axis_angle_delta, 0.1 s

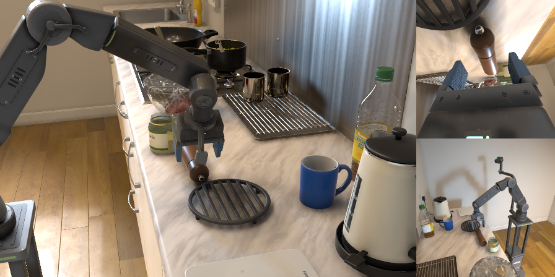R 469 97 80, 0 40 -92, -100 0 0, 82. Camera 269 -876 567, 21 89 -42, 97 -23 -2

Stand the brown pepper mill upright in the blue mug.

position: 0.0 1.1 -2.5; rotation: 0.77 0.64 0.01 0.4
